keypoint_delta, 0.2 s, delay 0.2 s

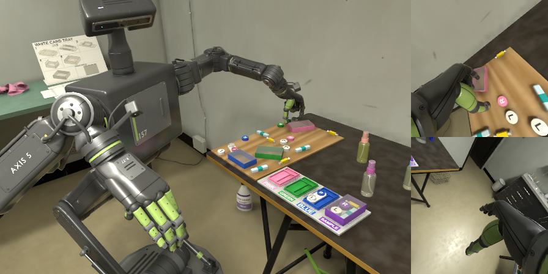R -120 370 430, 0 100 0, 85 0 -53, 96, tips 15 -12 123, 21 106 124, 4 106 125, -13 107 122, -28 104 102. L 313 536 1202, 0 100 -1, -83 -1 -55, 44, tips 15 -6 124, 15 -88 125, 6 -44 74, -10 -40 66, -21 -39 60. Base. Camera 620, -4 44 90, 100 8 0

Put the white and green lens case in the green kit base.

R500500500 L520517611501501501501500501t500500500i500500500m500500501r500500500l500500500 B500500500
